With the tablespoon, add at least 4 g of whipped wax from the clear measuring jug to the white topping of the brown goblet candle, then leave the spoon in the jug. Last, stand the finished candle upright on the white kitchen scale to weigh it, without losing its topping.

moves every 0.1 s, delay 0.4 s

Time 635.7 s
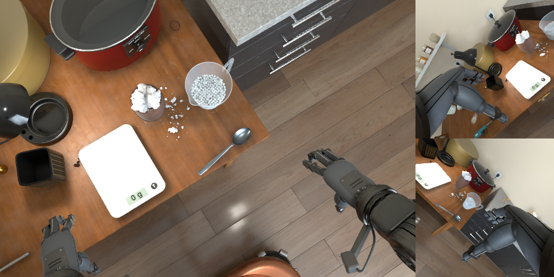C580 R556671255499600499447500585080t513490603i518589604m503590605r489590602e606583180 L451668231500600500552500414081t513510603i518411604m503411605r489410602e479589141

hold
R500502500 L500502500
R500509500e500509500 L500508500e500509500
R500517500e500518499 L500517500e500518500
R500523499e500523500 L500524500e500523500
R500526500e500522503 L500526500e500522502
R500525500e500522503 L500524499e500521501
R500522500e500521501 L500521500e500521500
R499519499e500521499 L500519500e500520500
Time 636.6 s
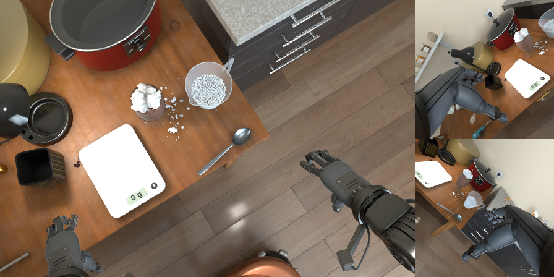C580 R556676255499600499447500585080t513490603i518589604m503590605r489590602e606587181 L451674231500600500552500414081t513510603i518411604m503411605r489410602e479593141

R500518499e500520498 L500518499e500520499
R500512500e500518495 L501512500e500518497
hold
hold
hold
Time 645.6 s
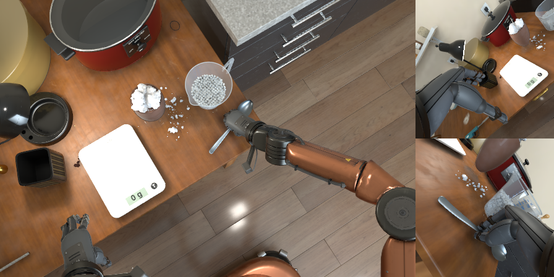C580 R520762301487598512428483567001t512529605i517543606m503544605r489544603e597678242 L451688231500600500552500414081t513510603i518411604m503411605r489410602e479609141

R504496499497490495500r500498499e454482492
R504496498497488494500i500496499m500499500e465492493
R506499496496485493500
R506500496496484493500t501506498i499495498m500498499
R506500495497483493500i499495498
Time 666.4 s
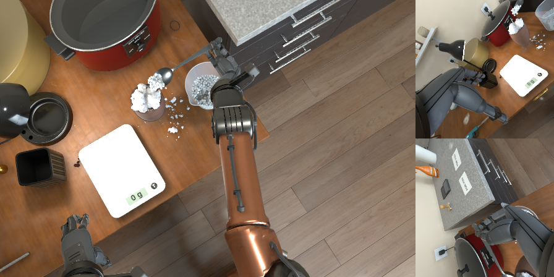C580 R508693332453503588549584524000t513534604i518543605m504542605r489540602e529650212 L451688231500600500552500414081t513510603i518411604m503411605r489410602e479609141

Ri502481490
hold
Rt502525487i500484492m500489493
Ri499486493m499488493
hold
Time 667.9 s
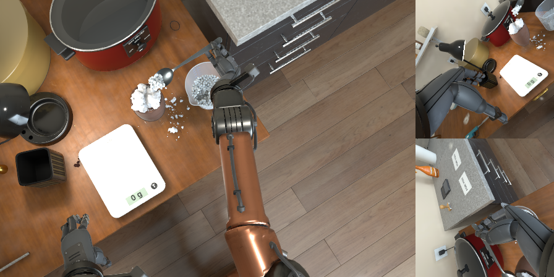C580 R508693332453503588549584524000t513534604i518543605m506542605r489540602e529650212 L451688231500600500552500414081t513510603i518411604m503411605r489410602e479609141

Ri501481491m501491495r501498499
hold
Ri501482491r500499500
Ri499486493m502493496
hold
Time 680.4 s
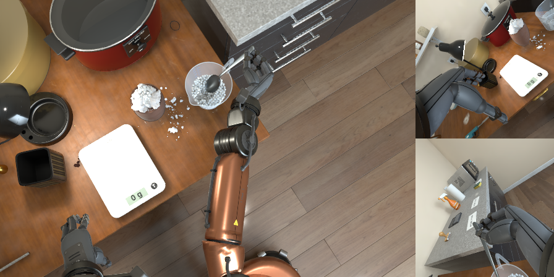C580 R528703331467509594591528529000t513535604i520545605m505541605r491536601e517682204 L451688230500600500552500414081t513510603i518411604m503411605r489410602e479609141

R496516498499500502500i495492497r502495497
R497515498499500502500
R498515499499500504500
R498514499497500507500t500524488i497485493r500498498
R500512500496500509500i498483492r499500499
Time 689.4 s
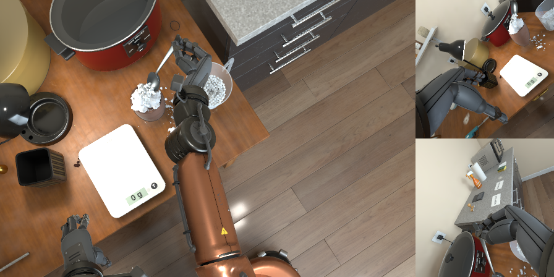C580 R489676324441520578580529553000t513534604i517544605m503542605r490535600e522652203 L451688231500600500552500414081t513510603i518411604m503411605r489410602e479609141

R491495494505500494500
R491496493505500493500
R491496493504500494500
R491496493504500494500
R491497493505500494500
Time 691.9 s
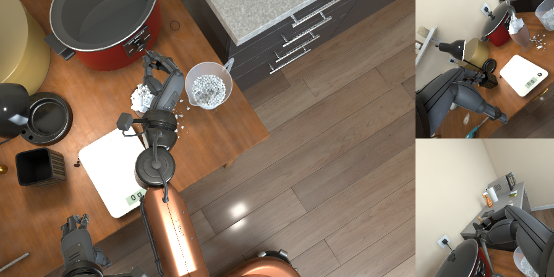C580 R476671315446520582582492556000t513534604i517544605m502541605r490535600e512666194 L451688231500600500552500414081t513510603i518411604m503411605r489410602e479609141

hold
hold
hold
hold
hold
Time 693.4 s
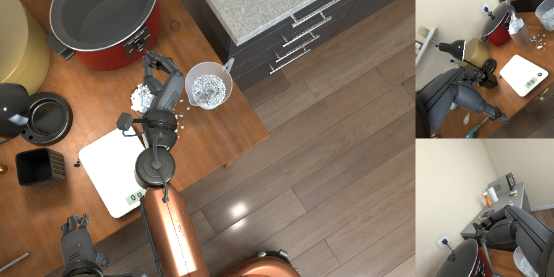C580 R476671315446520582582492556000t513534604i517544605m502541605r490535600e512666194 L451688231500600500552500414081t513510603i518411604m503411605r489410602e479609141

hold
hold
hold
hold
hold
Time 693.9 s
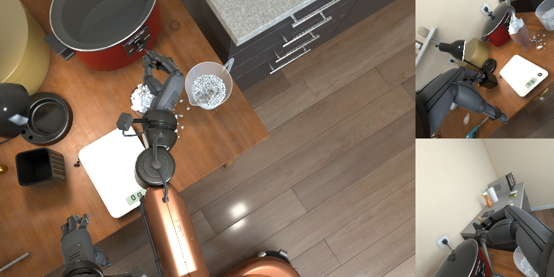C580 R476671315446520582582492556000t513534604i517544605m502541605r490535600e512666194 L451688231500600500552500414081t513510603i518411604m503411605r489410602e479609141

hold
hold
hold
hold
hold
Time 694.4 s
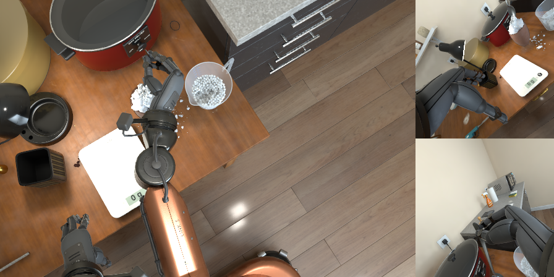C580 R476671315446520582582492556000t513534604i517544605m502541605r490535600e512666194 L451688231500600500552500414081t513510603i518411604m503411605r489410602e479609141

hold
hold
hold
hold
hold
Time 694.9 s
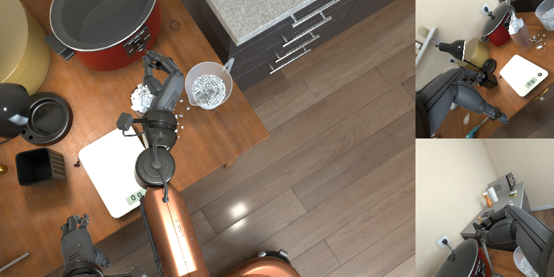C580 R476671315446520582582492556000t513534604i517544605m502541605r490535600e512666194 L451688231500600500552500414081t513510603i518411604m503411605r489410602e479609141

hold
hold
hold
hold
hold
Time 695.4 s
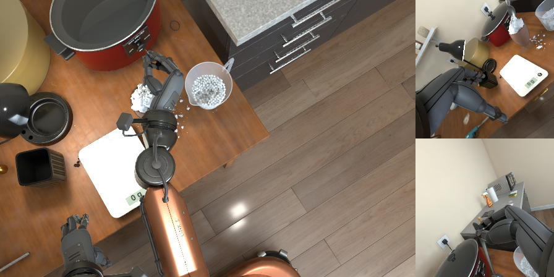C580 R476671315446520582582492556000t513534604i517544605m502541605r490535600e512666194 L451688231500600500552500414081t513510603i518411604m503411605r489410602e479609141

hold
hold
hold
hold
hold
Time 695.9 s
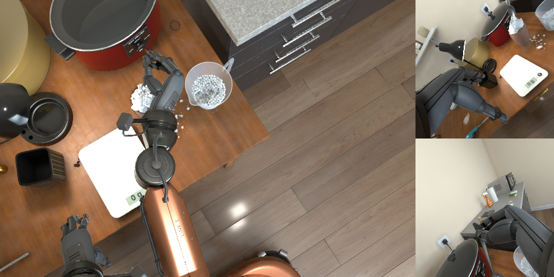C580 R476671315446520582582492556000t513534604i517544605m502541605r490535600e512666194 L451688231500600500552500414081t513510603i518411604m503411605r489410602e479609141

hold
hold
hold
hold
hold
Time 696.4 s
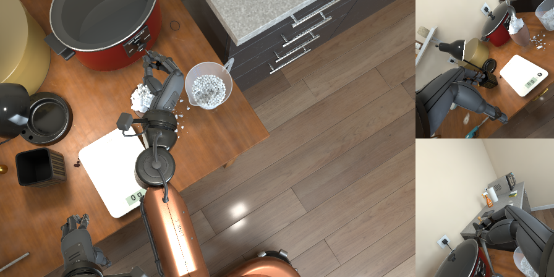C580 R476671315446520582582492556000t513534604i517544605m502541605r490535600e512666194 L451688231500600500552500414081t513510603i518411604m503411605r489410602e479609141

hold
hold
hold
hold
hold
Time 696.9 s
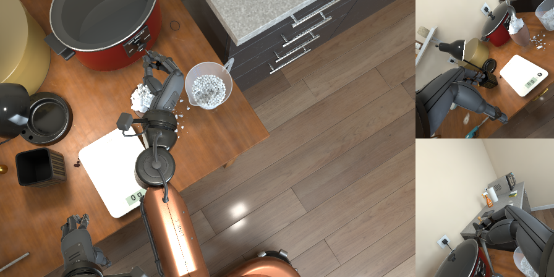C580 R476671315446520582582492556000t513534604i517544605m502541605r490535600e512666194 L451688231500600500552500414081t513510603i518411604m503411605r489410602e479609141

Rt498524488
hold
hold
hold
hold
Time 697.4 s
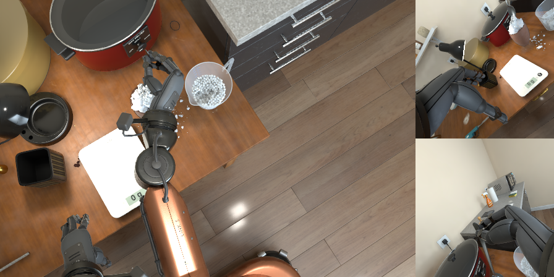C580 R476671315446520582582492556000t512534604i517544605m502541605r490535600e512666194 L451688231500600500552500414081t513510603i518411604m503411605r489410602e479609141

hold
hold
hold
hold
hold
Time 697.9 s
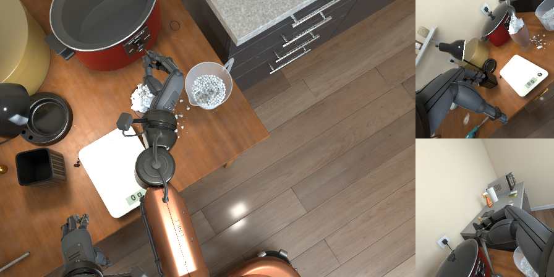C580 R476671315446520582582492556000t512534604i517544605m502542605r490535600e512666194 L451688231500600500552500414081t513510603i518411604m503411605r489410602e479609141

hold
hold
hold
hold
hold
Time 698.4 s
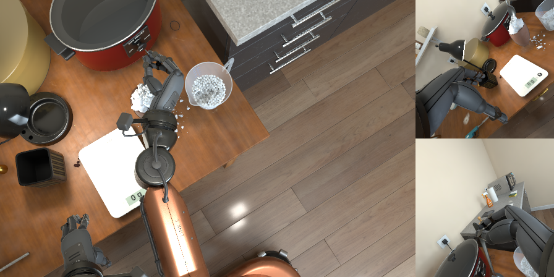C580 R476671315446520582582492556000t512534604i517544605m502542605r490535600e512666194 L451688231500600500552500414081t513510603i518411604m503411605r489410602e479609141

hold
hold
hold
hold
hold
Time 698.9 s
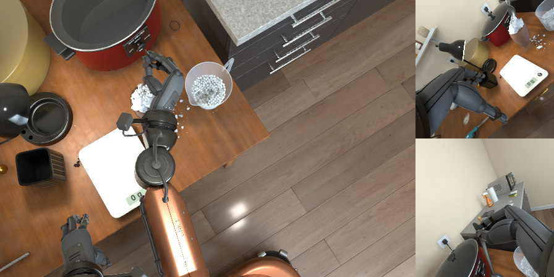C580 R476671315446520582582492556000t512534604i517544605m502542605r490535600e512666194 L451688231500600500552500414081t513510603i518411604m503411605r489410602e479609141

hold
hold
hold
hold
hold
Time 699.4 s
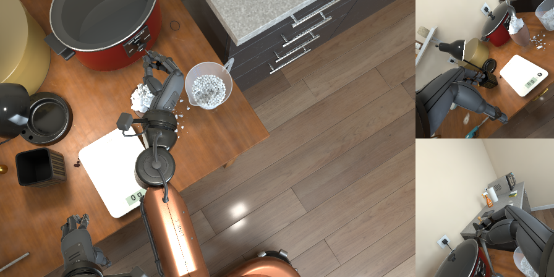C580 R476671315446520582582492556000t512534604i517544605m502542605r490535600e512666194 L451688231500600500552500414081t513510603i518411604m503411605r489410602e479609141

hold
hold
hold
hold
hold
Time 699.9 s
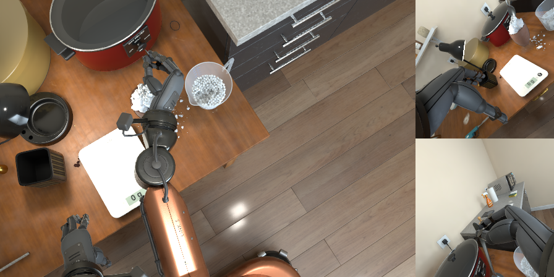C580 R476671315446520582582492556000t512534604i517544605m502542605r490535600e512666194 L451688231500600500552500414081t513510603i518411604m503411605r489410602e479609141

hold
hold
hold
hold
hold
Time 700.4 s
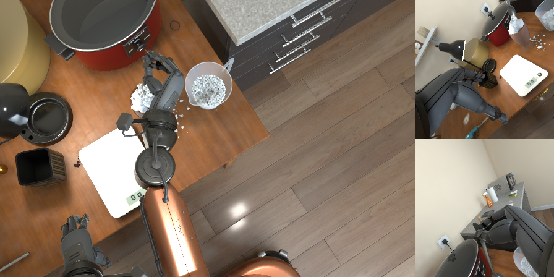C580 R476671315446520582582492556000t512534604i517544605m502542605r490535600e512666194 L451688231500600500552500414081t513510603i518411604m503411605r489410602e479609141

R496499496502500497500
R492498493504500494500
R489498492505500493500
R489499492505500493500
R490500492505500493500
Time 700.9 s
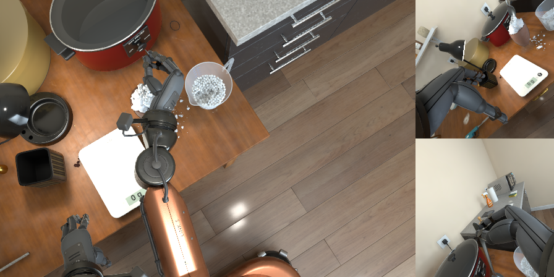C580 R476671315446520582582492556000t512534604i517544605m502542605r490535600e512666194 L451688231500600500552500414081t513510603i518411604m503411605r489410602e479609141

R489500492506500493500
R489499492506500493500
R490501492505500493500
R489501492505500493500
R490500492505500493500
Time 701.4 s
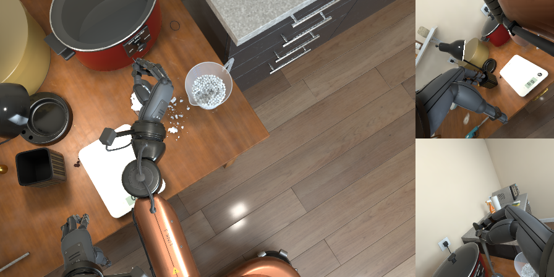C580 R471670311449519584580476555000t512534604i517544605m502542605r490535600e511672192 L451688231500600500552500414081t513510603i518411604m503411605r489410602e479609141

R493500495504500495500
R495496496503500497500
R499493498
R500489499t499524488m502493497r501498499
R500486500
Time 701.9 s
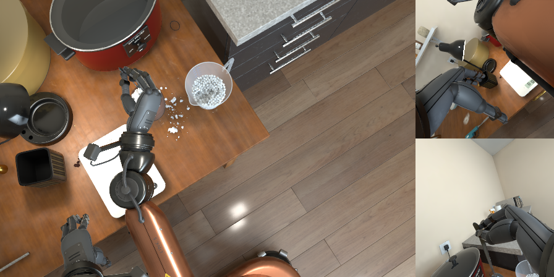C580 R465671307451517586576460551000t512534604i517544605m502542605r490535600e510678191 L451688230500600500552500414081t513510603i518411604m503411605r489410602e479609141

R500485500
R500490500m500492495r501498498
hold
hold
hold
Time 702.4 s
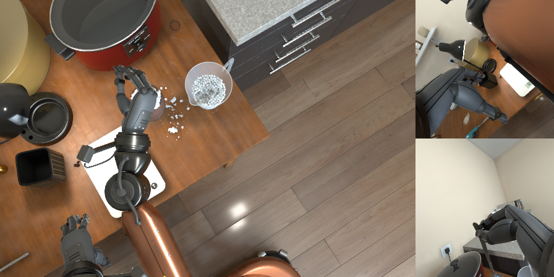C580 R464665307452517586575458551000t512534604i517544605m504542606r490535600e510675191 L451688231500600500552500414081t513510603i518411604m503411605r489410602e479609141

Rt500524488m501494497
hold
R508498504498501503500
R520496511495502507500
R531494518493503512500
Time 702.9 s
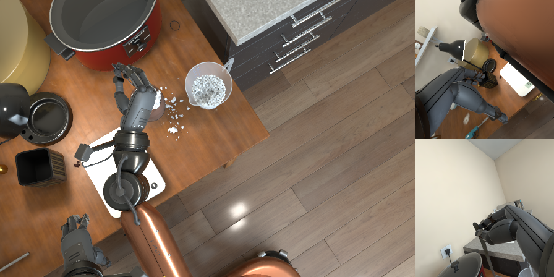C580 R464664307452517586575458551000t512534604i517544605m502541605r491535600e510675191 L451688231500600500552500414081t513510603i518411604m503411605r489410602e479609141

R539495521492505515500
R544499521491505515500
R547506519491504515500
R550511516491504516500
R552515515491505516500
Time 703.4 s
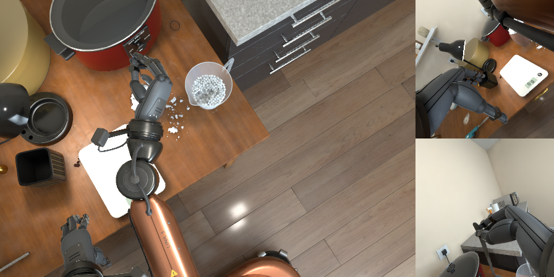C580 R476663314453517587583476550000t512534604i517544605m502541605r491535600e512668194 L451688231500600500552500414081t513510603i518411604m503411605r489410602e479609141

R551517514491505515500
R551520514491505515500
R549524513492504515500
R545529512492504514500m502493496r500499499
R540535511493504512500
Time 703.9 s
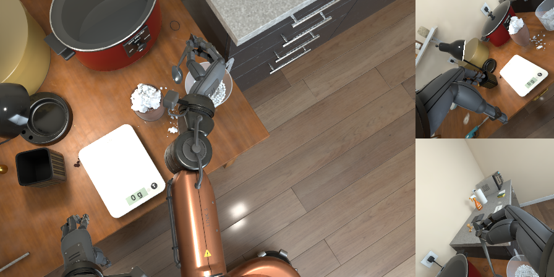C580 R503669323455518587589509544000t512534604i517544605m502541605r491535600e516657196 L451688230500600500552500414081t513510603i518411604m503411605r489410602e479609141

R533542510494503511500
R524544508495502508500m500491495
R514540505497501505500
R506536502
R502532500m503493496
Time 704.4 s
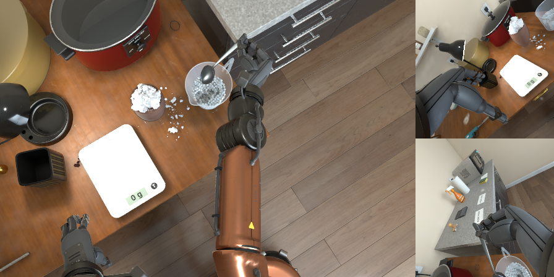C580 R526687329457519588586536535000t512534604i517544605m504542605r490536600e523651206 L451688230500600500552500414081t513510603i518411604m503411605r489410602e479609141

R501529500
R500527499499500501500
R499525499499500502500m500491494
R499522499499500503500
R499520500499500503500
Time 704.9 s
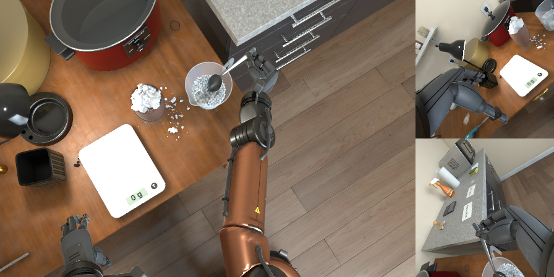C580 R530706331457520588585541533000t512534604i517544605m504542605r490536600e523662210 L451688231500600500552500414081t513510603i518411604m503411605r489410602e479609141

R499519500499500503500m502493496r500499500
R499518499498500503500
R499517499498500503500
R499513499499500503500
hold
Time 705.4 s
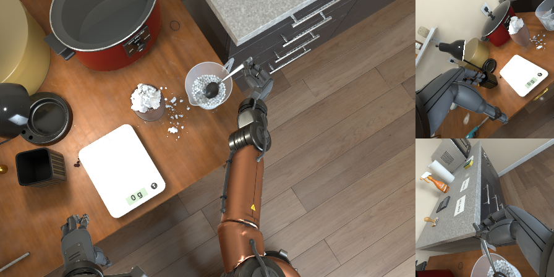C580 R529718331456519588583546532000t512534604i517544605m501541605r490536600e523669212 L451688231500600500552500414081t513510603i518411604m503411605r489410602e479609141

R501501500
hold
hold
hold
hold
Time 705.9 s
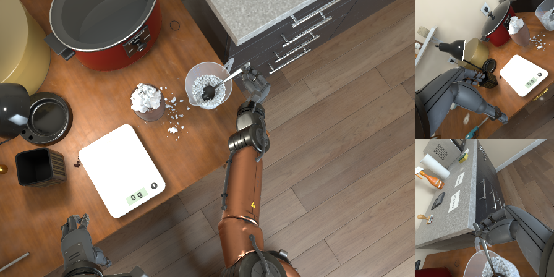C580 R529724330455519587581549531000t512534604i517544605m501541605r490536600e523671213 L451688230500600500552500414081t513510603i518411604m503411605r489410602e479609141

hold
hold
hold
hold
hold
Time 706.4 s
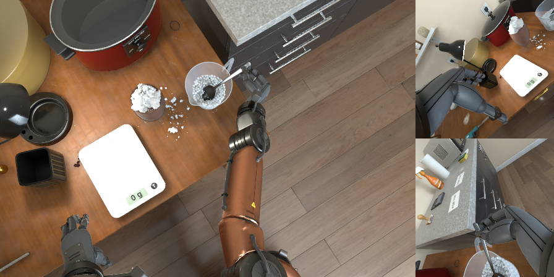C580 R529724330455519587581549531000t512534604i517544605m501541605r490535600e523671213 L451688230500600500552500414081t513510603i518411604m503411605r489410602e479609141

hold
hold
hold
Rm503492496
hold
